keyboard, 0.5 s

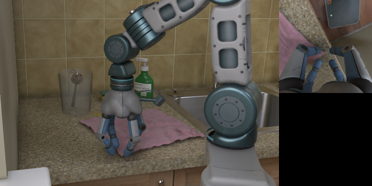R -37 409 898, 0 100 1, -82 0 -58, 38, tips 0 -29 158, 28 0 158, 0 28 158, -28 0 158. Camera 1355, 1 28 96, 100 -3 0

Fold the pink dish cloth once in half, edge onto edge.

> f17 w8
